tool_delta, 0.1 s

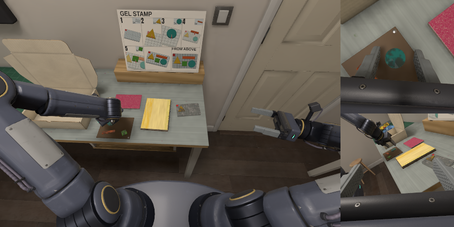R 316 472 313, -94 7 33, 34 32 88, 110. L -306 632 427, -41 83 39, 68 0 73, 52. Base. Camera 682, 0 81 58, 100 0 0

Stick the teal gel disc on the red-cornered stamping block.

R500500500500500500500 L500502500 B500500500
